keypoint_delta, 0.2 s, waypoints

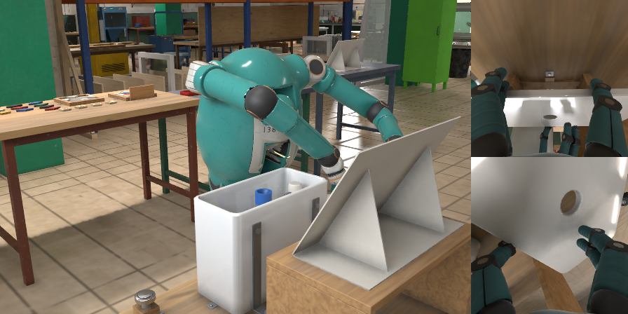R 383 655 1438, 43 90 -11, 88 -39 25, 92, tips 0 -56 145, 12 53 147, -12 52 147. L 486 679 1566, -26 94 -24, 63 -3 -77, 126, tips 0 75 145, 12 -74 147, -12 -74 147. Base. Camera 774, 0 29 96, 100 2 0

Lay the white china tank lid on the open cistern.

R505447521516495509488504499t500533498i500500500m500500500 L486448503495496494498498497t500500500m500501500 B500500500
